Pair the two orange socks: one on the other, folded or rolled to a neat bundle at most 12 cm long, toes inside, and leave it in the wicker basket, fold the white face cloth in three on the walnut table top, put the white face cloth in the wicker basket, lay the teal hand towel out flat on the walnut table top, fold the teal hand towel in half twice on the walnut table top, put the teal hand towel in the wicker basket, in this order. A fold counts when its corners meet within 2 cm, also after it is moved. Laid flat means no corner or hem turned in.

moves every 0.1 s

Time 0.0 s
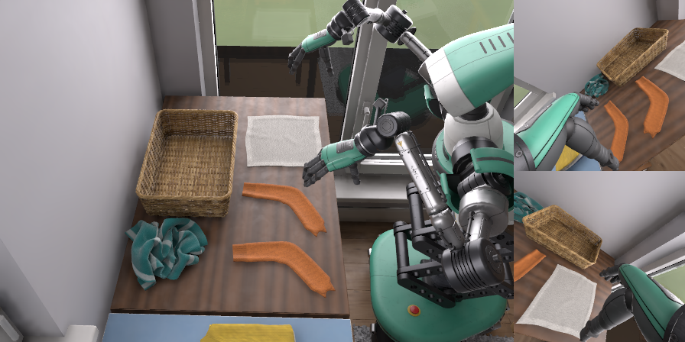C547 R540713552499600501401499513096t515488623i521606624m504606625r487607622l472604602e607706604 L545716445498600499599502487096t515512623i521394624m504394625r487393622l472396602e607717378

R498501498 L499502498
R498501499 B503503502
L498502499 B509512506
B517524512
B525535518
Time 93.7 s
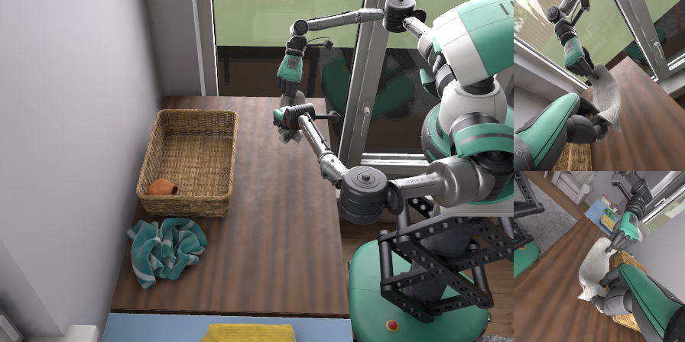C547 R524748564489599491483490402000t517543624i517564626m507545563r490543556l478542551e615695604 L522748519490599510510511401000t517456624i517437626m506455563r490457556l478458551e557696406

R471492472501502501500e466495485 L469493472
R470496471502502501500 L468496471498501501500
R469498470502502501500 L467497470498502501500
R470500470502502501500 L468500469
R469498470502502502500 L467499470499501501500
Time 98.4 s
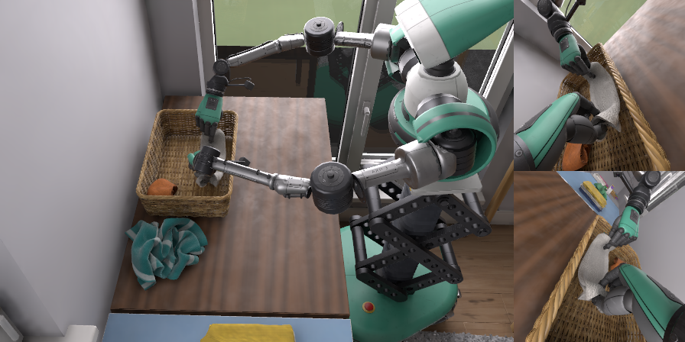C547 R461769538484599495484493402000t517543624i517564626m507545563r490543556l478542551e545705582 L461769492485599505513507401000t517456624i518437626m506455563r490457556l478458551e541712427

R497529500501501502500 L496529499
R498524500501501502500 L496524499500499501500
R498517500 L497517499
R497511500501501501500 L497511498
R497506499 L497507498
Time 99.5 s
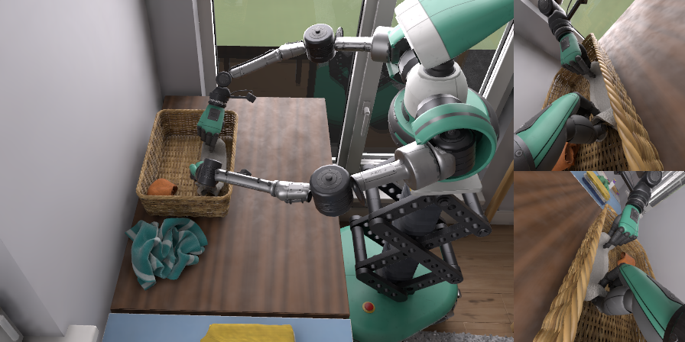C547 R461778538481598497482493402000t517544624i519564626m507545563r490543556l478542551e546711582 L461778492484599505514507401000t517456624i519437626m506455563r490457556l478458551e541717429

R497503504t498484500i497504499m500498508r500498508l501498507 L497502495t498516500i497495499m500502508r500502508l500501504
R497503504t498474501i493511499m500499507r500498506l501498505 L497502495t497524501i495488500m500500507r500502506l501502505
R498502503t500473501i496512500m500500506l500499503 L496503494t499527501i497487500m500500506
R498502502t500482500m500500505r500500502l500500502 L497502496t500517500m500499505r500500502l500500502
R498502502t500494500i499503500 L497502496t500506500i499497500r500500502l500500502
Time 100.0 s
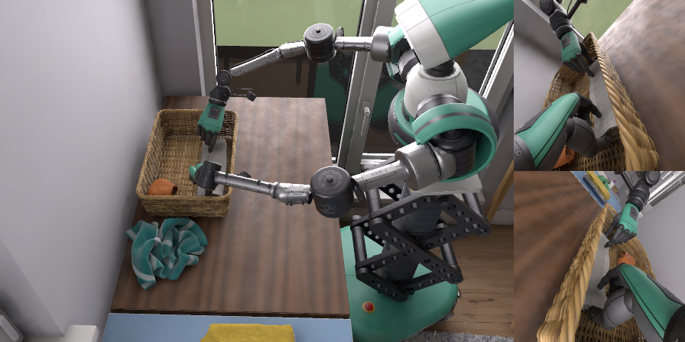C547 R461778540481598497482493402027t515518624i515576625m507544572r490541563l478540557e546711583 L461778490484599505514507401027t515482624i515424625m506456572r490460563l479460556e541717427

R498502503t500501500r500500502 L497502496m500500502r500500502
R498502503r500500502l500500502 L497502496i500501500r500500502
R498502502 L497502496t500499500i500501500l500500502
hold
Rr500499501l501499501
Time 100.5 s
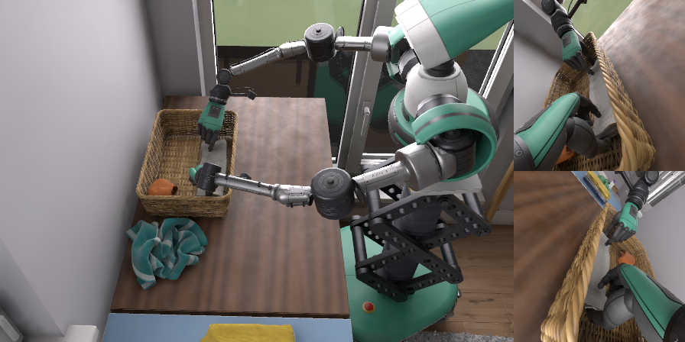C547 R461778542481598497482493402026t515518624i515576625m507543574r490541565l478540559e547711583 L461778488484599505514507401027t515482624i515424625m506456574r490459566l478460559e542717426

R497502499 Ll501501501
hold
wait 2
R497503499 L495503499
R495504499 L493503500
R495504499
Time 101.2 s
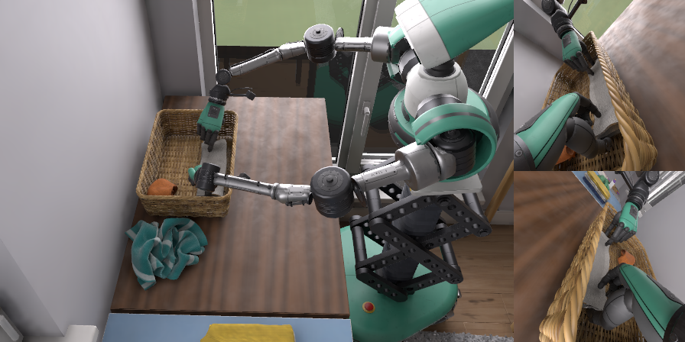C547 R460779542481598497482493402026t515518624i515576625m507543574r490540566l479539560e546711582 L460779489484599505514507401027t515482624i515424625m506456574r490460566l479461560e541717428

hold
L496502499
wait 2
R497498500 L496498499
R497491500 L496491499
R497480499e506485519 L497480499
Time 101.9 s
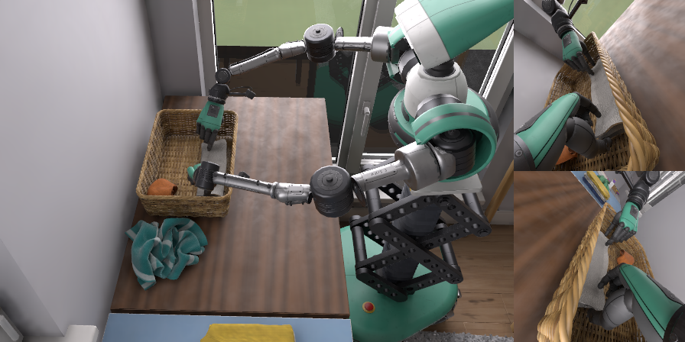C547 R460777542481598497482494402026t515518624i515576625m507543574r490540566l479539560e546710583 L460776489484599505514507401027t515482624i515424625m506456574r490460566l479461560e541716427

R498469499e507479521 L498469499
R498461499e508477522 L498461499
R498458499e509477521 L497458500
R497459499e509478519 L497459499
R497460499e509479517 L497459499
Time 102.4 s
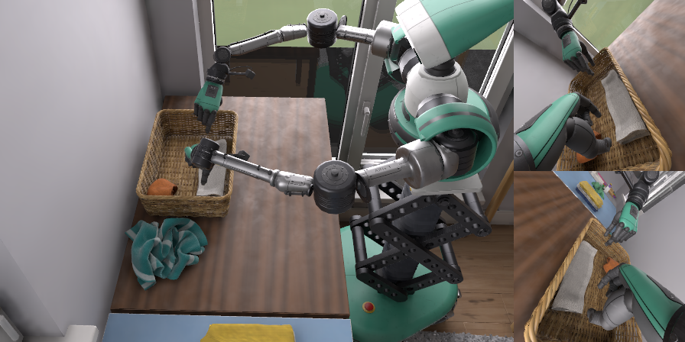C547 R460755542480598497482493402026t515518624i515576625m507543574r490540566l479539560e547699587 L460755489484599505513507401027t515482624i515424625m506456574r490460566l479461560e541707422

R497468500e509485516 L497467499
R497477499e508488514 L497477500
R498489499 L498490499
R497496499 L497496499
hold
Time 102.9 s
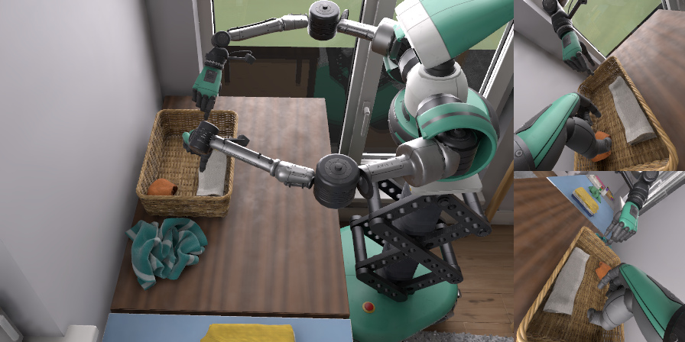C547 R460744542481598497482493402026t515518624i515576625m507543574r490540566l479539560e547694587 L460744488484599505513507401027t515482624i515424625m506456574r490460566l479461560e541702421

hold
hold
L497503498501497500500t500497500i500503500
L497504495501494500500t500492499i501508499m500500498r500500498l500499498
L497505491502489500500t500497500i500503500m501500500r500501500l500499500
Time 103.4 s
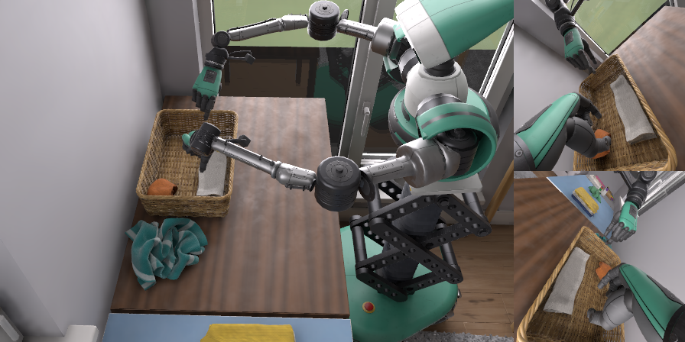C547 R460744542481598497482493402026t515518624i515576625m507543574r490540566l479539560e547694587 L460745487484599504520508402021t515478624i516429625m506457573r490460565l479461559e541702420

L496506488502485500500t500501500i500499500m500500501r500500501
L496507486502483500500m500500501r500500501l500500501
L496508485502482500500
L497508485502481500500e507487483
L497508485502481500500e507485485
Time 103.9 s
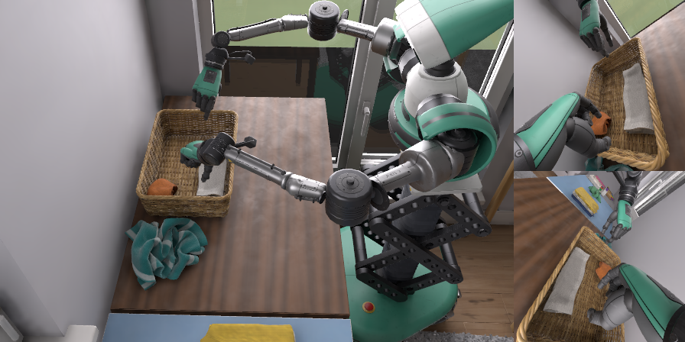C547 R460744542481598497482493402026t515518624i515576625m507543574r490540566l479539560e547694587 L459748480482598502551511414024t515480624i515426625m506457574r490460566l479461560e546701409

L496507485503481500500e506486488
L496507485503482499500
L496507486502482499500
L496508486502481500500
L496507485502481500500
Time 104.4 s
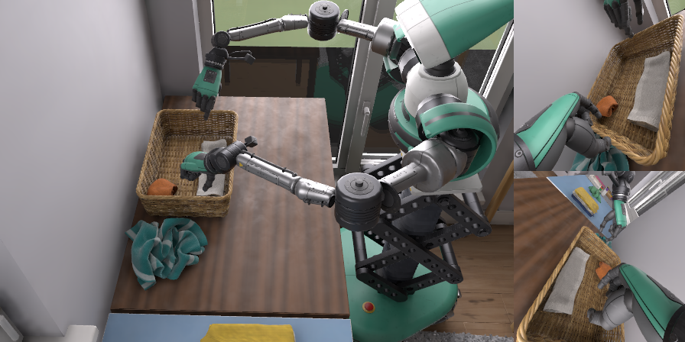C547 R460744542481598497482493402026t515518624i515576625m507543574r490540566l479539560e547694587 L458751473482598500577514437025t515480624i515426625m506457574r490460566l479461560e550697403

L497507485502481500500
L496507485502481500500
L496507486503481499500e500493500
L497508486503481499500e499494501
L497507486502481500500
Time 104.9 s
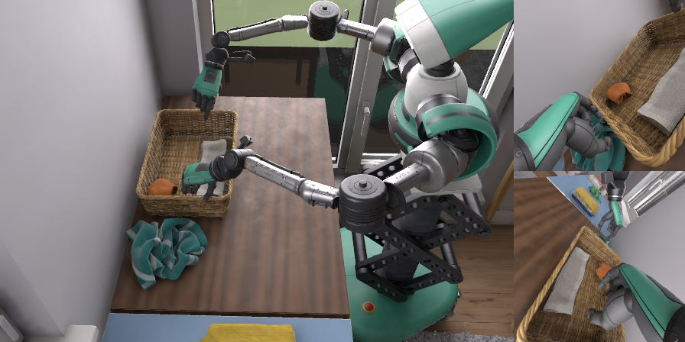C547 R460744542481598497482493402026t515518624i515576625m507543574r490540566l479539560e547694587 L458754465483598498593516468025t515480624i515426625m506457574r490460566l479461560e551696401

L497507485502481500500
L496507485502481499500
L497508486502481499500
L497508486502481499500
L497508486502481500500
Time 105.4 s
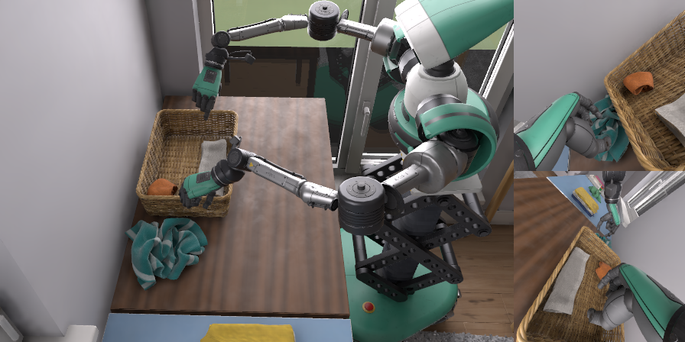C547 R460744542481598497482493402026t515518624i515576625m507543574r490540566l479539560e547694587 L457757458484599496599516503025t515480624i515426625m506457574r490460566l479461560e551698401

L496508487502482500500
L497511487502483500500e494498509
L497515488502484499500
L497522490501488499500
L498531494501492499500
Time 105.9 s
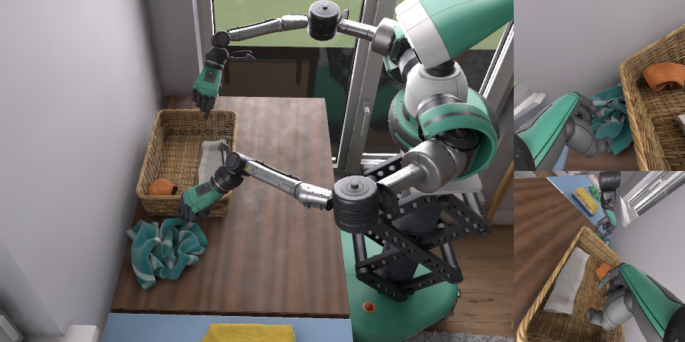C547 R460744542481598497482493402026t515518624i515576625m507543574r490540566l479539560e547694587 L457764452486599495594515531025t515480624i515426625m506457574r490460566l479461560e549700404

L498530497500496500500
L498523499
L499514500
hold
hold
hold
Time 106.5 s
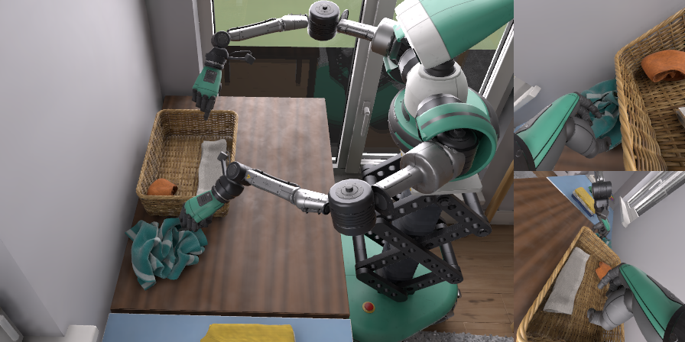C547 R460744542481598497482493402026t515518624i515576625m507543574r490540566l479539560e547694587 L457772452486599495593515533025t515480624i515426625m506457574r490460566l479461560e548705406

L499505499
L501512500
L502518501
L503521502
L504521502
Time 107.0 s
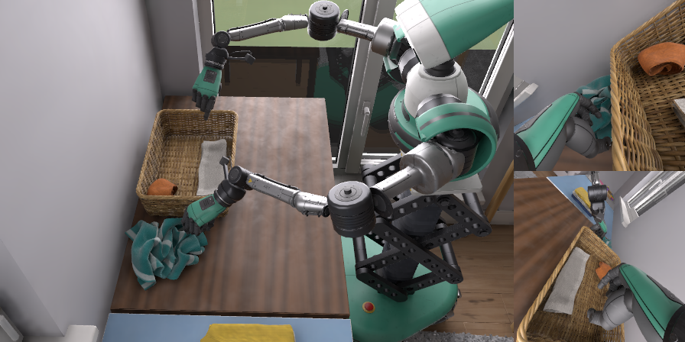C547 R460744542481598497482493402026t515518624i515576625m507543574r490540566l479539560e547694587 L458778453486599495593515533025t515480624i515426625m506457574r490460566l479461560e548707406

L504520501
L502517501
L499511500
L498508500
L498507500
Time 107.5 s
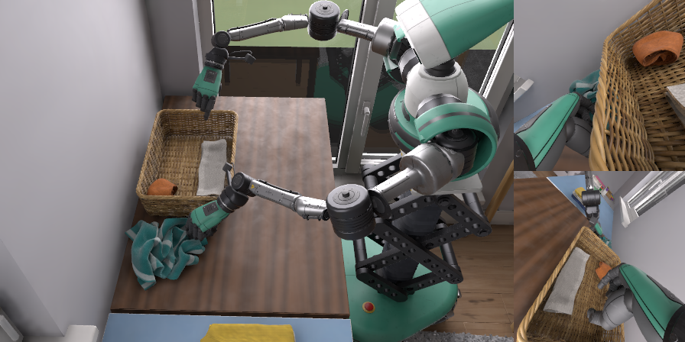C547 R460744542481598497482493402026t515518624i515576625m507543574r490540566l479539560e547694587 L459784453485599495593516533025t515480624i515425625m506457574r490460566l479461560e548710407

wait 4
L499506500
hold
hold
L498506499t500497500i500503500
L497506499t500495500i500505500
L495506499t500495500
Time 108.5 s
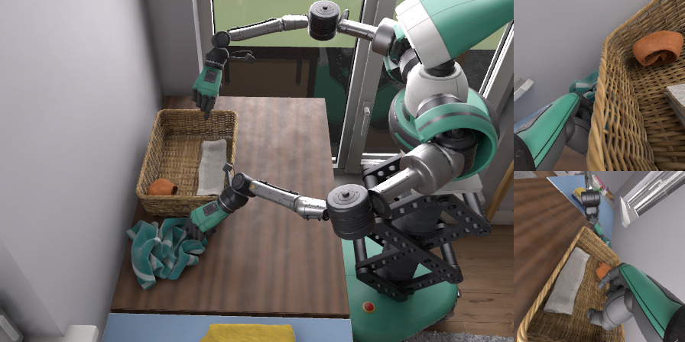C547 R460744542481598497482493402026t515518624i515576625m507543574r490540566l479539560e547694587 L459784453485599495593516533022t515478624i514426625m506457574r490460566l479461560e548711407

L495506498t500496500i501504500
L495506498t500496500i501504500
L495507498i501504500
L495507498t500496500
L495506498t500496500i500503501
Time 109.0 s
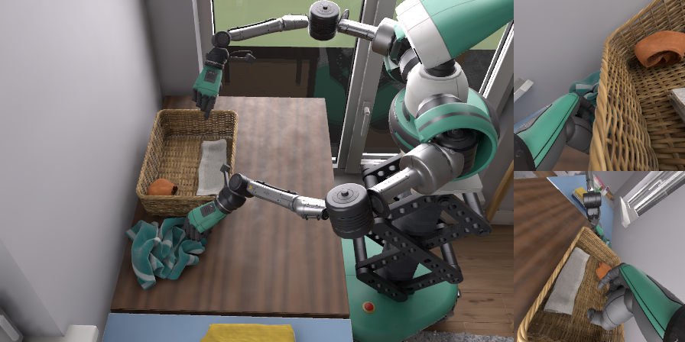C547 R460744542481598497482493402026t515518624i515576625m507543574r490540566l479539560e547694587 L457784452485599495593516533013t515473624i515433625m506457574r490460566l479461560e548711408

L494506498
L494507498t500496500i500502501
L495507498t499495500i500504500
Li500504501
L497507499t500494499
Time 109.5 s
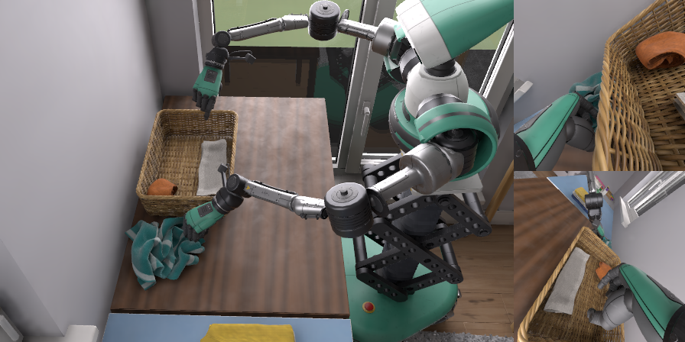C547 R460744542481598497482493402026t515518624i515576625m507543574r490540566l479539560e547694587 L456783452485599495593516533007t515469625i515438625m506457574r490460566l479461560e547711409

Lt500494499i500505500
Lt500493500i501507500
Li500503499
Lt500493498i501508498
Lt501484495i503517494m500500498r500500498l500500498
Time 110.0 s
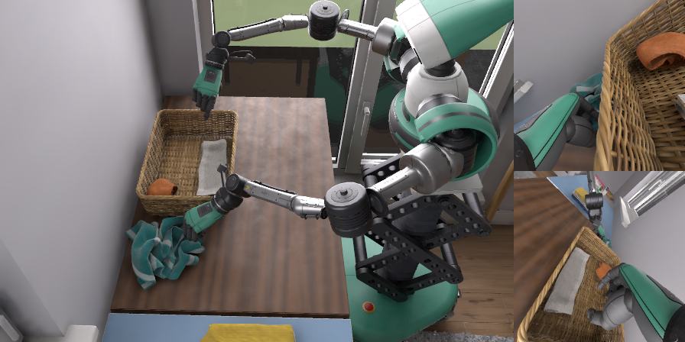C547 R460744542481598497482493402026t515518624i515576625m507543574r490540566l479539560e547694587 L455783452484599495593516533000t515464625i516441626m506457574r490460566l479461560e547711409

Lt502478491i504525490m500500497r500500497
Lt502477491i505527489m500500497l501500497
Lm500500497r500500497
Lt501477490m500500497r500500497l501499498
Lm500500497l501500498
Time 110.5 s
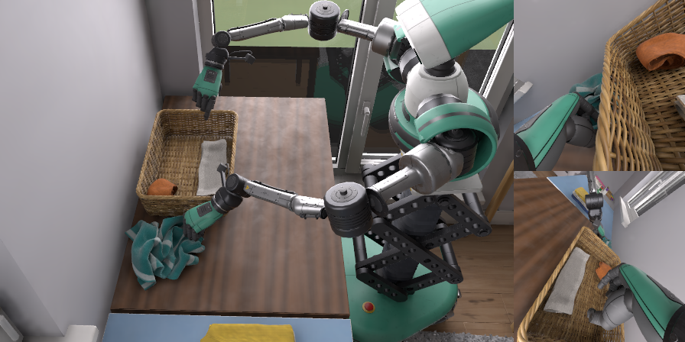C547 R460744542481598497482493402026t515518624i515576625m507543574r490540566l479539560e547694587 L455783452484599495593516533000t515462624i516444626m506456569r490460561l479460556e547711409

Lm500500497r500500497l500500498
Lm500500497l500500498
L499502498500500500500m500500497r500499497l500500498
L500500498500500499500m500500497l500499498
L502496498501500498500m500500497r500499498l500499498
L503486499m500499498
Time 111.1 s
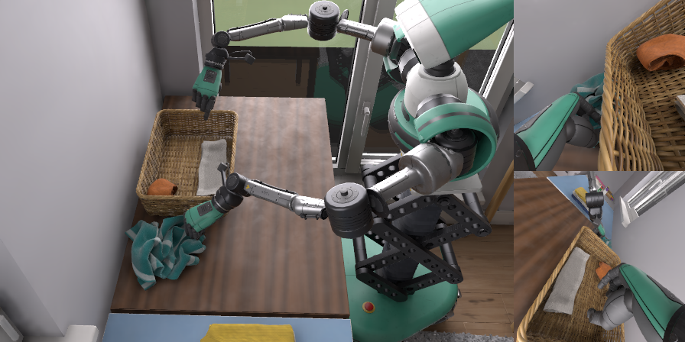C547 R460744542481598497482493402026t515518624i515576625m507543574r490540566l479539560e547694587 L456782452485599495593516533000t515462624i516445626m506456564r490459558l479459553e548710408

L503475499r499499498l500499498
L503466499m500499499
L504460499e503477491
L505454500r500498500e503474492
L506451499e504474492
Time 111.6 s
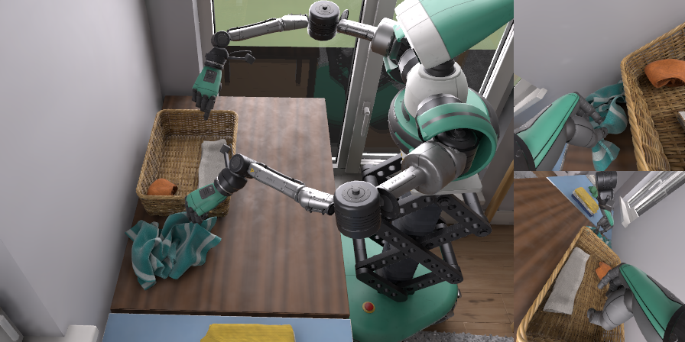C547 R460744542481598497482493402026t515518624i515576625m507543574r490540566l479539560e547694587 L459762452485599495593516532000t515462624i516445626m506455563r490458556l478458551e550701402

L506449498r500499500e504476494
L507450499e504478495
L507449499e504476497
L507451497500502500500
L508449496500505501500
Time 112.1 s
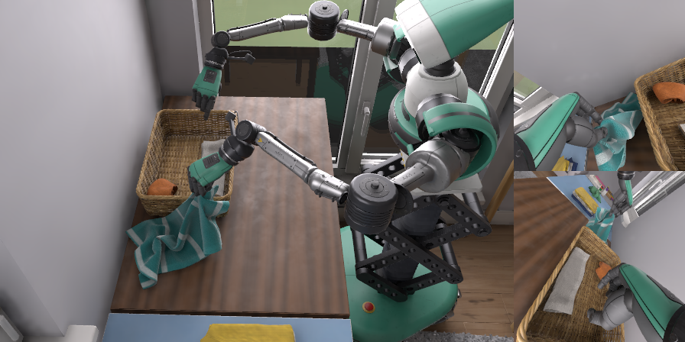C547 R460744542481598497482493402026t515518624i515576625m507543574r490540566l479539560e547693587 L464733451484599495594516531000t516462624i516445626m506455563r490457556l478458551e555691397

L510452495501507502500
L511451493501509503500
L513452492501511504500e515483488
L514452491501513505500e517485487
L515453490501514505500e519488487
